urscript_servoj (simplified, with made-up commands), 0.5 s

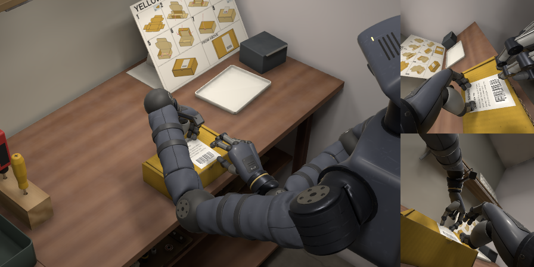R joints 34 15 -85 104 -67 -99 86, 504 -19 108, 88 -22 -42, 41 -10 91, 27, tips 14 26 124, 24 68 126, 6 68 126, -10 40 66, -21 39 60. L joints 57 5 -40 62 63 -80 -44, 617 -24 82, 0 -2 -100, -19 98 -2, 34, tips 15 -22 124, 24 -71 125, 6 -72 125, -10 -40 66, -22 -39 60. Torso joints 666. Base. Camera -269 970 1227, 49 -58 -64, -76 -65 1
right: servoj([0.5925, 0.2544, -1.4813, 1.8192, -1.1761, -1.7274, 1.4929])
right: rq_move(184)
right: set_thumb([0.014, 0.026, 0.124])
right: set_index([0.024, 0.068, 0.126])
right: set_middle([0.006, 0.068, 0.126])
right: set_ring([-0.010, 0.040, 0.066])
right: set_little([-0.021, 0.039, 0.060])
left: servoj([0.9930, 0.0840, -0.6920, 1.0860, 1.1062, -1.3913, -0.7747])
left: rq_move(163)
left: set_thumb([0.015, -0.022, 0.124])
left: set_index([0.024, -0.071, 0.125])
left: set_middle([0.006, -0.072, 0.125])
left: set_ring([-0.010, -0.040, 0.066])
left: set_little([-0.022, -0.039, 0.060])
set_torso([0.666])
set_base([0.000, 0.000, 0.0000])

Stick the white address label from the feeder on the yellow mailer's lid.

right: servoj([0.5472, 0.2515, -1.4563, 1.8413, -1.2157, -1.7120, 1.4629])
right: rq_move(188)
right: set_thumb([0.015, 0.027, 0.125])
right: set_index([0.024, 0.065, 0.126])
right: set_middle([0.006, 0.066, 0.126])
left: servoj([0.9840, 0.0845, -0.6900, 1.0741, 1.1095, -1.3806, -0.7907])
left: rq_move(164)
left: set_thumb([0.014, -0.021, 0.125])
left: set_index([0.024, -0.072, 0.125])
left: set_middle([0.007, -0.071, 0.125])
left: set_little([-0.021, -0.039, 0.060])
